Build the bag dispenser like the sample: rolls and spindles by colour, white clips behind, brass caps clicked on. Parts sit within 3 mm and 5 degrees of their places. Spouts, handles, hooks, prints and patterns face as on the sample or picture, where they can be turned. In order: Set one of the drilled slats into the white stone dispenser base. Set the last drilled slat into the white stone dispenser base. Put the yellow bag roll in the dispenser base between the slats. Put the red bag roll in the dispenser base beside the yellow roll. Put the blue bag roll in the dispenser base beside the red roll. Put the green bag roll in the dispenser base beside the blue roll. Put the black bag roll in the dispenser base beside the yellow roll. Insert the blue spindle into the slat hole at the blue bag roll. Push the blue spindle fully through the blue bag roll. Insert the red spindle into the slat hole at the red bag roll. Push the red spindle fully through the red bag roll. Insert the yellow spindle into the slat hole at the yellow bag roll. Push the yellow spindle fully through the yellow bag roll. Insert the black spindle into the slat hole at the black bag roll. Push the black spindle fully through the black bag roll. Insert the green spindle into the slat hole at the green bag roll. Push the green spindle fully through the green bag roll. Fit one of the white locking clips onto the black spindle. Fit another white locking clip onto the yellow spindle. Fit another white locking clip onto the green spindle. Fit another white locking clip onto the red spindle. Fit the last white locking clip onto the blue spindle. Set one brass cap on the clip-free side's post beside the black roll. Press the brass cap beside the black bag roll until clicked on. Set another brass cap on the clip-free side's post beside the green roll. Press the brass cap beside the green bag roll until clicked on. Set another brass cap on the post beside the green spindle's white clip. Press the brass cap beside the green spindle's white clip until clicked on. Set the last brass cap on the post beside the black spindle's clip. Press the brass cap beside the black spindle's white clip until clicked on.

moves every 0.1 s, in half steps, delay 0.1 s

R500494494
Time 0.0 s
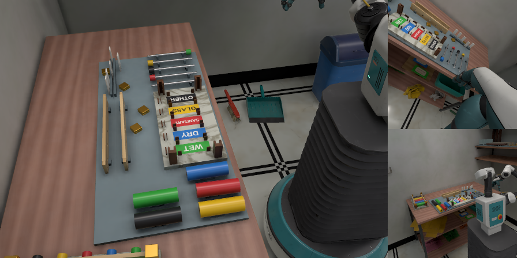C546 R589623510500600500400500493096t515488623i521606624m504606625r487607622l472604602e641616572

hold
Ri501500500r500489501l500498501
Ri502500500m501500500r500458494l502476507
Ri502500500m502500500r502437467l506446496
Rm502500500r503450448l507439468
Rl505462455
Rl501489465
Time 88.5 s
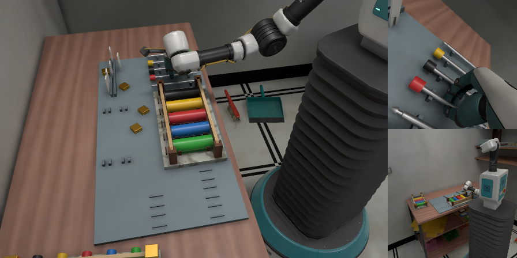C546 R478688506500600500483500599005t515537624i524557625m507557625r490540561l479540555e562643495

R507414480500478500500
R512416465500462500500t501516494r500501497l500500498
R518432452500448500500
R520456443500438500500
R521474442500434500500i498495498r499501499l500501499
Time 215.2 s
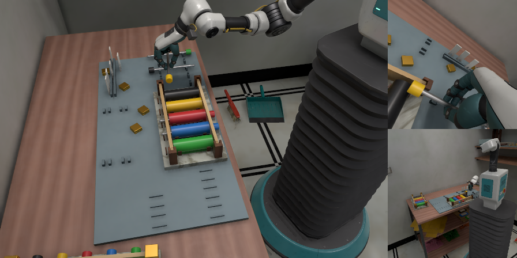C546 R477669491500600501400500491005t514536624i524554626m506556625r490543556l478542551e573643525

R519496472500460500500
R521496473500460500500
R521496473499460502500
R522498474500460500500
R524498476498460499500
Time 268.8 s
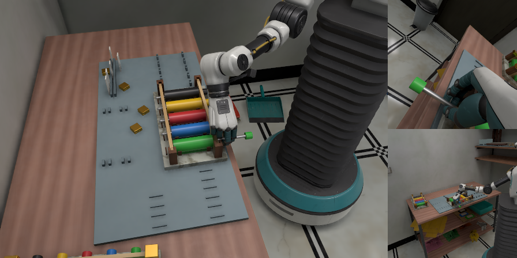C546 R523684420502600500519500402004t515537624i524556626m506556625r490543556l478542551e574626495

hold
hold
hold
hold
R502496501t500508498i499496499m500496499
R503498500t499500500i500499500m500499500
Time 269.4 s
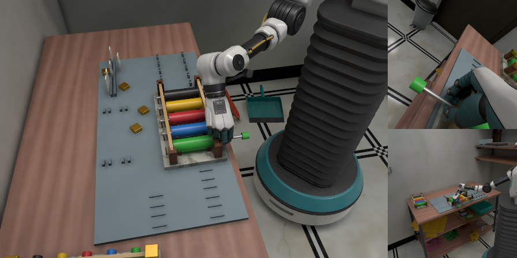C546 R522684420501600500519500402005t515536624i524556626m506556625r490543556l478542551e573625495

Rt500498500i500502500m500502500
Rt500496500i500504500m500504500
Rm500504499
Ri500503500
Rm499502500
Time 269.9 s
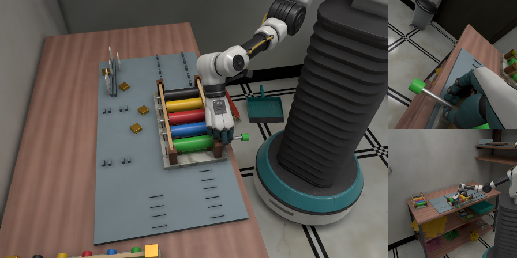C546 R522684420501600500519500402013t515532625i524560626m507560625r490543556l478542551e573625495

Rm499502501
R504486501
R503468503m500502500
R513452503t500501500m500501500
R531444510
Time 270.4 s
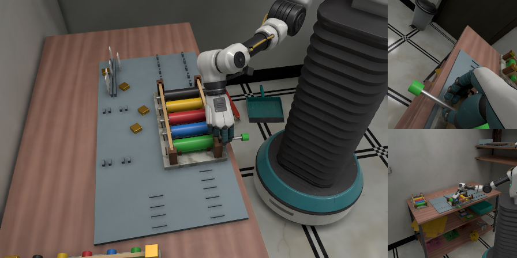C546 R522679420501600500519500402015t515532625i524561626m506562626r490543556l478542551e574627496

R557450517i500501500r500499501l500499501
R579462525r500500503
R589482529m500499500r500498506l501498505
R584502528502502501500r500499503l501499503
R568528522r500497504l501499506
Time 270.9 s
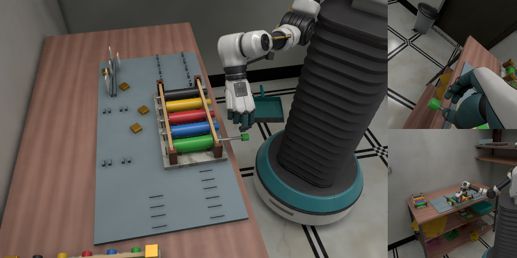C546 R540672426500600500518500402014t515533625i524562626m506562626r490541561l478540555e589641501

R548552515r500498503
R529560509r500499503l500499504
R515556505r500500502l500500502
R502536501
R490514499r500501501
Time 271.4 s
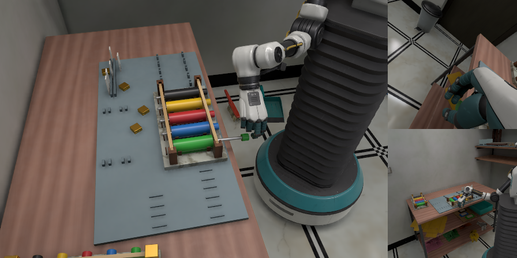C546 R546686428501600501518500402014t515533625i524562626m506561626r490540565l478539560e596646505

R480494496499500502500r500501501
R474486493
R468482494
R468486494
R466492494
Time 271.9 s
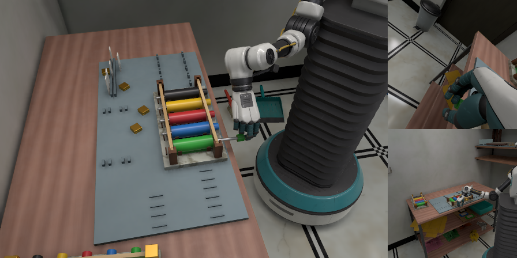C546 R539684427500600500518500402014t515533625i524562626m506561626r490540566l478539560e589642503

R464500493
R466500494
R475498495
R484496497
R486496498
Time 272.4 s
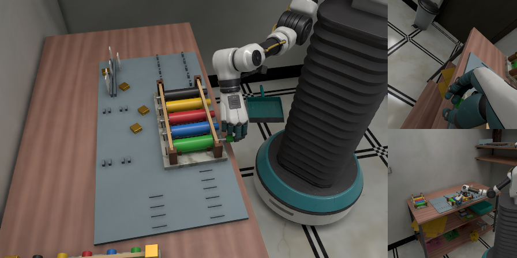C546 R531684425500600500518500402014t515533625i524562626m506561626r490540566l478539560e583638502

R490498499
R496496499
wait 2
R503496500
R500496500
R487496497
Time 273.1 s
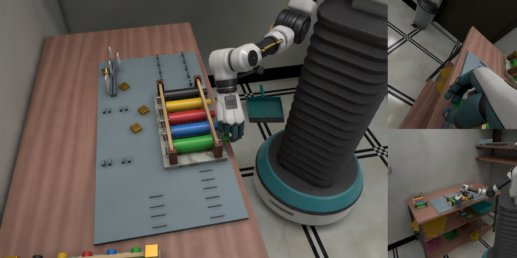C546 R530684425500600500518500402014t515533625i524562626m506561626r490540566l478539560e581637501

R473496495
R470496495
R477496496
R489496498
hold
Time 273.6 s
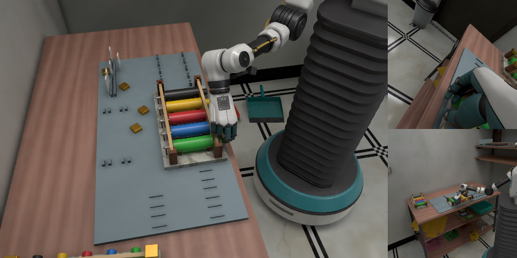C546 R524684424501600500518500402014t515533625i524562626m506561625r490540566l478539560e576632499

Rm500501500
hold
hold
R507492501
R513488503
R513476503m499500500
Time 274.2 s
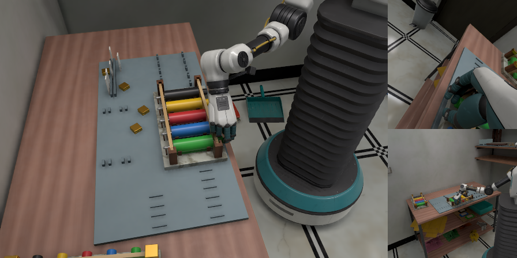C546 R524684424500600500518500402014t515533625i524562626m507562625r490540566l478539560e577633500

R509460502
R506434500
R504416498
R503418500
R503438500
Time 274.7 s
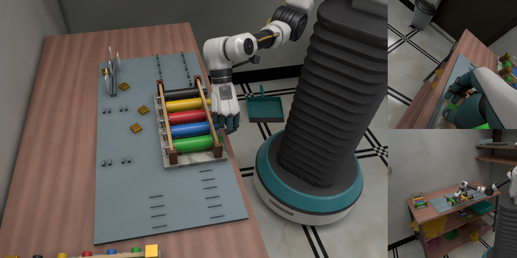C546 R525670424500600500517500402014t515533625i524562626m506562625r490540566l478539560e577632499

R503466500
R503484500
hold
hold
hold
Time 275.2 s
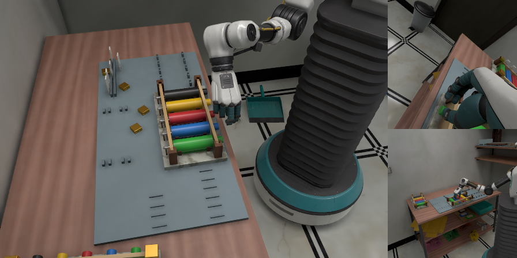C546 R525664424500600500518500402014t515533625i524562626m506562625r490540566l478539560e577631498

B501497503
B503487510
B505473521
B508460530
B510452536
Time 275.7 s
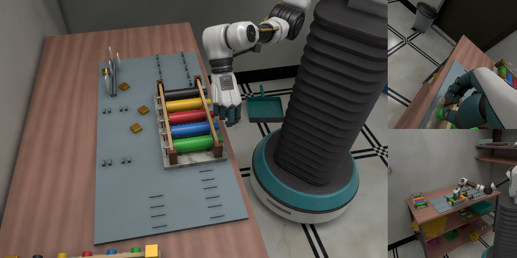C546 R522664421500600500524500403014t515533625i524562626m506562625r490540566l478539560e569631499

B510450538
B510452537
B508461531
B505474521
B502488510
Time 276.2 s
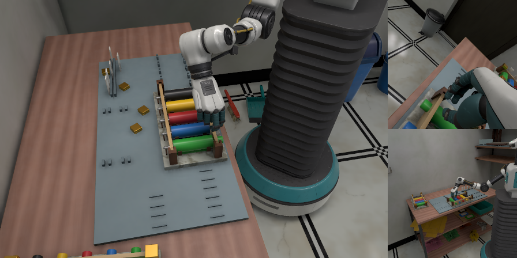C546 R513665418501600500534500406014t515533625i524562626m506562625r490540566l478539560e552631499

hold
hold
hold
hold
hold
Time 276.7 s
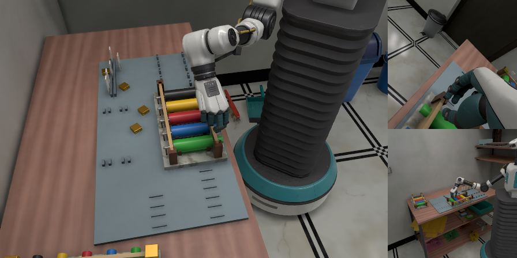C546 R515664417500600500535500406014t515533625i524562626m506562625r490540566l478539560e551631499

hold
hold
hold
hold
hold
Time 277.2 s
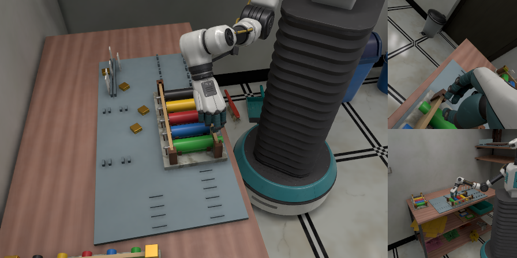C546 R514664417500600500535500406014t515533625i524562626m506562625r490540566l478539560e551631499

R486498520500508500500
R468498541500520500500
R450500565500532500500
R438500578500538500500
R430500588500542500500
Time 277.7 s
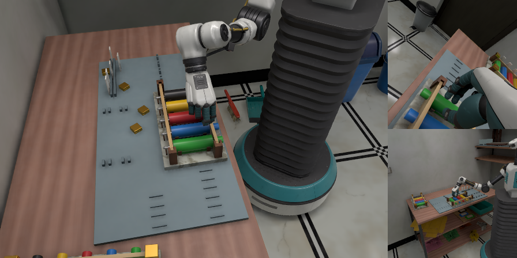C546 R505665428500600500516500401014t515533625i524562626m506562625r490540566l478539560e548638509

R426500589500544500500
R427502588500544500500
R429502586502544501500
R427500588502544501500
R429500589500544500500
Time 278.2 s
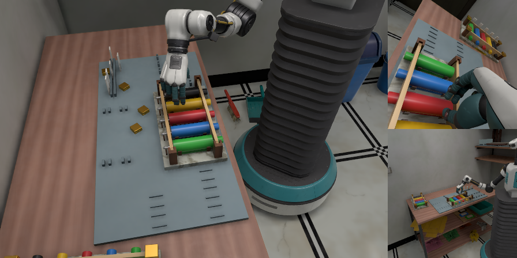C546 R486666451500600500478500402014t515533625i524562626m506562625r490540566l478539560e539644530

R429500589500544500500
R430500588500544500500
R429500586502544501500
R427500588502544501500
R427500588500544500500
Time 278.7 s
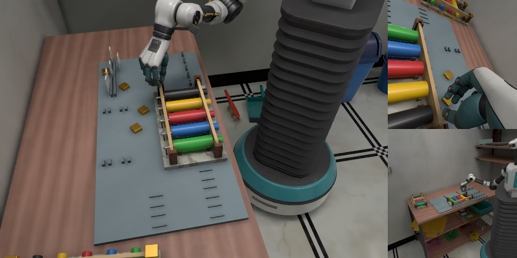C546 R465667475500600500440500420014t515533625i524562626m506562625r490540566l478539560e530641552

R426500589500544500500
R427502591500544500500
R429500589502544501500
R429500586502544501500
R429500586500544503500
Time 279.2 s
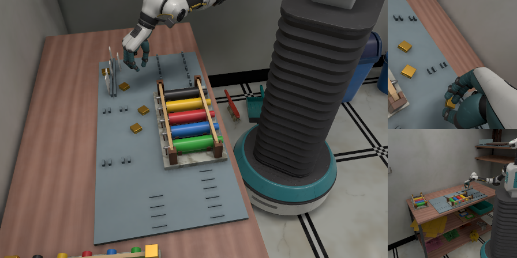C546 R448668496501600500416501446014t515533625i524562626m506562625r490540566l478539560e522633568

R427502588500544500500
R429500586500544500500
R434500580502542501500
R440500573502538501500
R455498556502528501500
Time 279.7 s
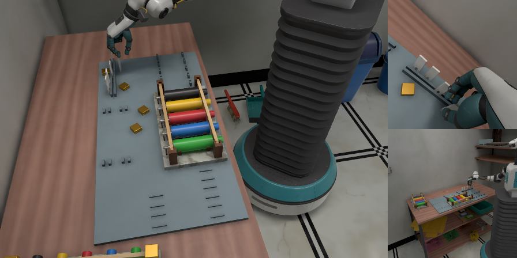C546 R431669517501600500402501480014t515533625i524562626m506562625r490540566l478539560e518626573

R469498542502520501500
R485496521
R496496507500504500500
hold
hold
hold
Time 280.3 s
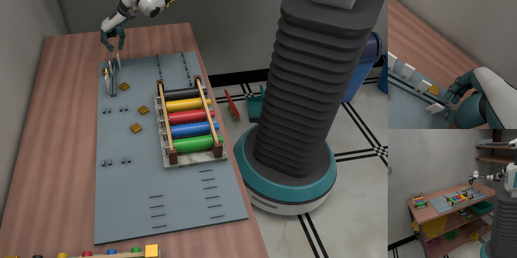C546 R426669522501600500401501489014t515533625i524562626m506562625r490540566l478539560e517624573

hold
R503506497500498503500
R505516494500496503500
R507528492
R505530494500498500500
R503524497
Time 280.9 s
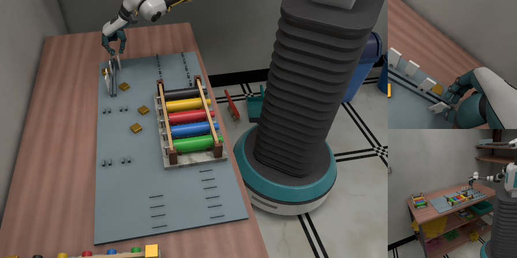C546 R427674521500600500401500487014t515533625i524562626m506562625r490540566l478539560e518627571

R501512498t500506500i500493500m500495500
R503504500
R503500500t500506500i500493500m500495500
R503498500t500505500i500493499m500495500
Rt500501500i500497500m500495500
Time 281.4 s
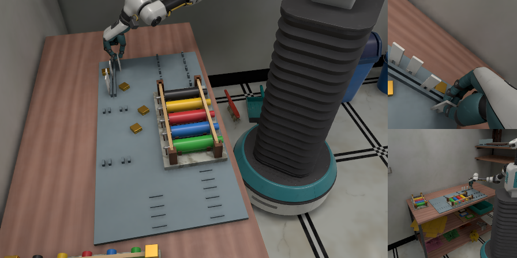C546 R426677521500600500401500487002t515538625i524554626m506555626r490540566l478539560e519629570

Rt500505498i499496499m500498499
Rt501513495i498494497m500497497r500500498l501500498
Rt502520492i497491496m500494496r500500497
Rt502520492i498491496m500492496l501500497
Ri498490496m499491496r500500497
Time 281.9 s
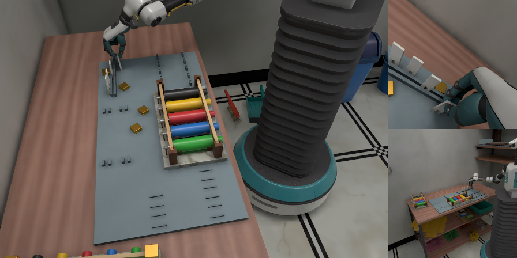C546 R426677521500600500401500487000t515540624i524553626m507555625r490540563l479539558e519629570

R504484498r500500497l501500497
R505464497t503518493
R516448485r500500497l500500498
R533446462l500500498
R552458439
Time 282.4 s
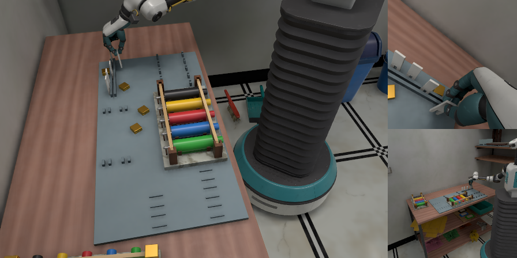C546 R429669517500600500401500487000t515540624i525553626m506555625r490540559l479540554e518627571

R564470423500498503500r500501498l500501498
R571478414499496504500
R571482414
R570484412499498502500i497490496r500501499l500501499
R570484412499498502500
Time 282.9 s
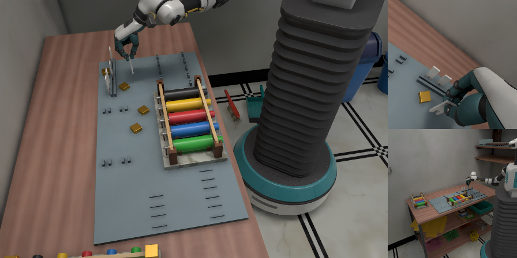C546 R445664497497600499401497485000t515540624i525553626m506555625r490541557l478541552e525637558

R571484414500498503500
R571482414500498503500r499501499l500501499
R569482417
R564484423500498500500
R553488438500498500500
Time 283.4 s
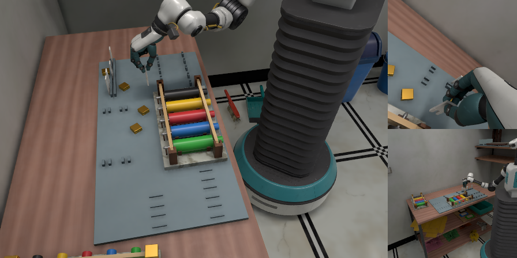C546 R462660475495600499401495484000t515540624i524553626m506555625r490542556l478542551e538645535

R540490453
R525492474500498503500
R513494488
hold
R502496501
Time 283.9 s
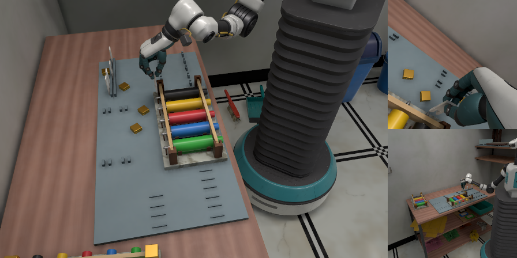C546 R467659469494600499402494482000t515540624i524553626m506555625r490542556l478542551e543646528

hold
R503496500500502500500t504520492i497489495m500491495r500501500
R510502501500508500500t504521491m500490495
R514510502500514503500i497488495
R513520503500512503500
R507526501
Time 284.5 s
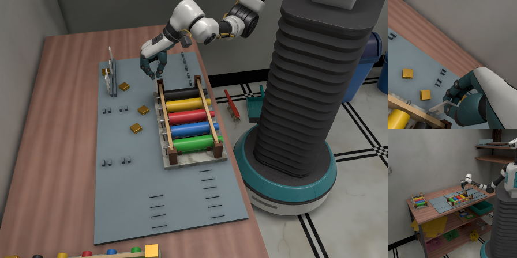C546 R469661469494600500401494488000t515540624i525553626m506555625r490543556l478542551e545647527

R503528500
R503528500
R503520503
R503510503
R503504500
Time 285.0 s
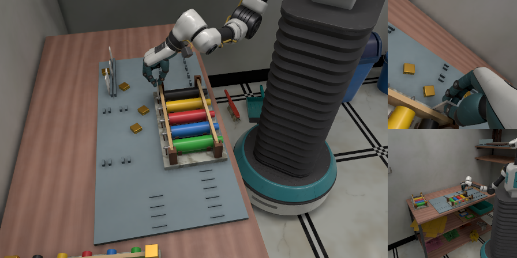C546 R469668469493600500401493490000t515540624i526553626m507555625r490543556l478542551e547648529

R503508500
R503512500
R502514501
R503514503
hold
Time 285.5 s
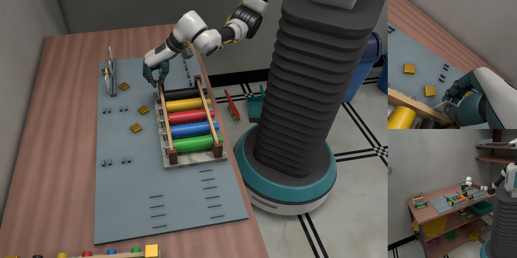C546 R469669469493600500401493490000t515540624i526553626m507555625r490543556l478542551e547648529

hold
R500512500504502493500t504523490i495487494m499489494
R497514500503504487500t504524490
R496518499503504484500
R497520500503502484500
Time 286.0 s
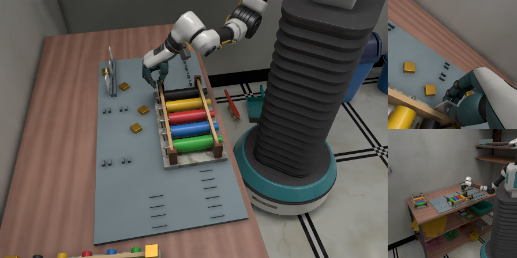C546 R468670469499600501400499491000t515540624i524553625m507555625r490543556l478542551e545646527

R499516502
R502512501502500494500
hold
hold
hold
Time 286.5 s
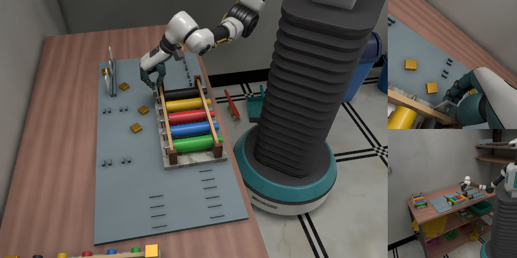C546 R467671468503600501400503492000t515540624i524553625m507555625r490543556l478542551e543645526

R506512502
R506514502503500497500
R506518502
R504518501501500498500
hold
hold
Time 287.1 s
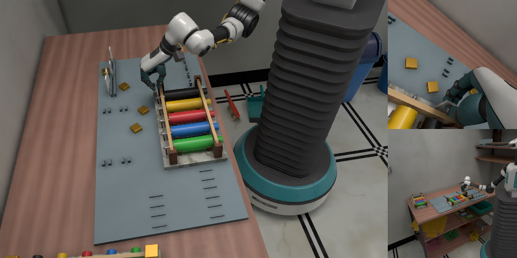C546 R468672468503600502400503492000t515540624i524553625m507554625r490543556l478542551e544645526

hold
R510512503500500506500
R515516505499500510500
R516518503498500514500
R513516503498498511500
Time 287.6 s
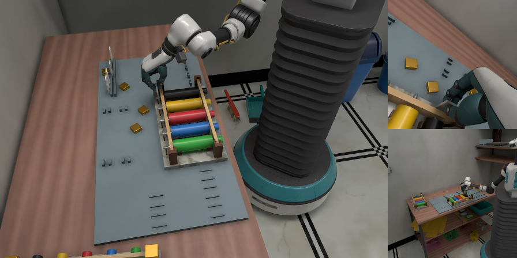C546 R468673469498600501400498492000t515540624i524553625m507555625r490543556l478542551e547648528

R510516503499498507500
Rt506524490
hold
hold
R503504500
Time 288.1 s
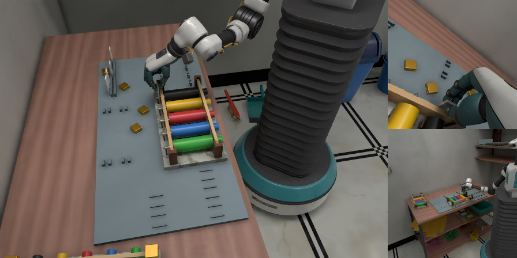C546 R469673469492600499401492491000t515540624i524553625m507555625r490543556l478542551e548649529

R501496498
R501496498
Rt504518493i497490496m499492496
R503496500t501506498i499497499m500497499
Rt500499500i500501500m500501500
Rt500497500i500503500m500503500
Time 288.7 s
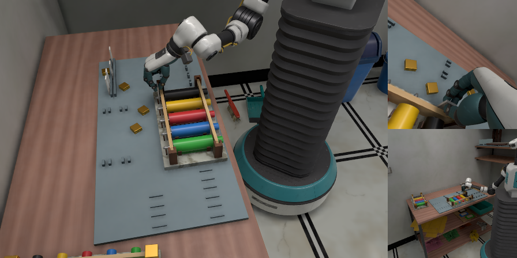C546 R469673469494600500401494491001t516539624i524554626m507555625r490543556l478542551e548649529

Rt500495500i500505500m500505500
Rt500495500i500507500m500506500r500498503l501498503
Ri500505500m500503500r500497504l501497505
Rr500500505l500499503
Ri499500500r500500503l500499505
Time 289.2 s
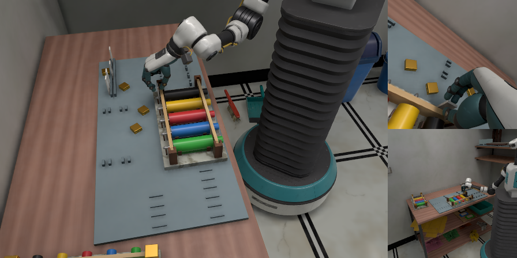C546 R469673469494600500401494491014t515533624i524561626m507561625r490541560l478540555e548649529

Rm499499500r500500502
Rr500500502l501499504
Rr500500502l501500502
Rr500500502
Rr500500502
R500486506m500501500
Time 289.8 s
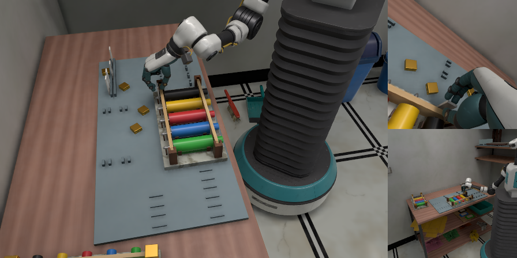C546 R469673469494600500401494491013t515533624i523561626m506561625r490541564l479539559e548649529

R495466512
R479454527i500501500r500499501
R460456550500498500500
R443472572500498497500
R433490585500496497500
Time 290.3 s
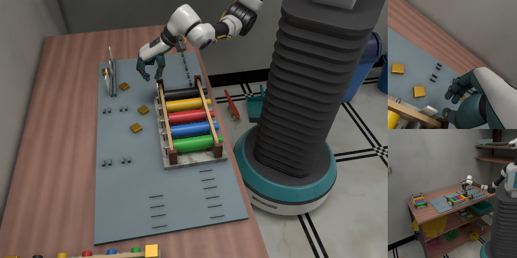C546 R462665478494600500401494490014t515533624i523562626m506561625r490540566l479539559e539646537

R429498589500496497500
R429502589500496497500
R431502586500496497500
R430502588
R430502588500496500500
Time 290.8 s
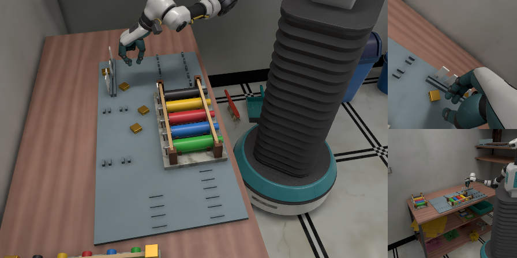C546 R442667502497600500401497487014t515533624i523562626m506561625r490540566l479539559e525637560

R429502589500496497500
R429502589500496497500
R430502588
R433502585500496500500
R436502577501496498500
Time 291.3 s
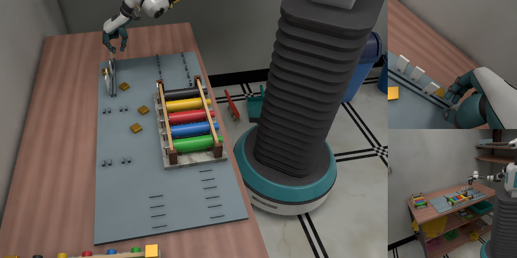C546 R425668522499600500401499484014t515533624i523562626m506561625r490540566l479539559e516623575

R448500564501496498500
R462498547
R478498531
hold
hold
